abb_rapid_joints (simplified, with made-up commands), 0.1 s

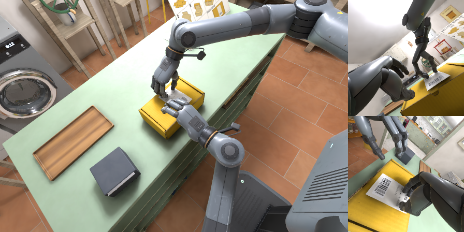R joints 75 45 -69 82 108 -58 -40, 622 -20 93, 0 0 -100, 9 100 0, 25, tips 17 27 123, 26 69 124, 6 68 124, -15 70 121. L joints 10 34 -54 125 -53 -65 76, 514 53 135, 76 -1 -65, -65 2 -76, 46, tips 17 -16 124, 26 -78 125, 6 -78 124, -15 -78 121. Torso joints 648. Base. Camera 289 252 646, 38 -31 -87, -74 -67 -8
T_ROB_R: MoveAbsJ [75.1,44.7,-68.9,82.2,108.5,-58.2,-39.7], v10, fine, tool0;
T_ROB_R: g_MoveTo 24.9;
T_ROB_R: Set_thumb [17.2,27.1,122.8];
T_ROB_R: Set_index [25.5,68.7,124.5];
T_ROB_R: Set_middle [5.6,68.2,123.7];
T_ROB_R: Set_ring [-14.7,70.5,120.6];
T_ROB_L: MoveAbsJ [10.1,33.8,-53.7,124.9,-53.1,-65.1,76.3], v10, fine, tool0;
T_ROB_L: g_MoveTo 45.7;
T_ROB_L: Set_thumb [16.8,-15.6,123.9];
T_ROB_L: Set_index [26.3,-77.7,124.7];
T_ROB_L: Set_middle [5.6,-78.1,124.3];
T_ROB_L: Set_ring [-15.3,-77.7,121.0];
Set_torso [647.5];
Set_base [0.0,0.0,0.0];

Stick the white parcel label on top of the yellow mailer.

T_ROB_R: MoveAbsJ [75.6,45.6,-69.0,83.5,108.5,-58.9,-38.6], v60, fine, tool0;
T_ROB_R: g_MoveTo 28.9;
T_ROB_R: Set_thumb [17.3,24.0,123.4];
T_ROB_R: Set_index [25.4,68.9,124.2];
T_ROB_R: Set_middle [5.6,69.0,124.5];
T_ROB_R: Set_ring [-15.0,70.4,120.6];
T_ROB_L: MoveAbsJ [5.7,43.0,-46.6,129.3,-49.0,-59.8,79.0], v400, fine, tool0;
T_ROB_L: g_MoveTo 46.6;
T_ROB_L: Set_thumb [16.4,-14.6,123.4];
T_ROB_L: Set_index [26.8,-78.5,124.9];
T_ROB_L: Set_middle [5.6,-78.1,124.2];
T_ROB_L: Set_ring [-15.7,-77.9,121.1];
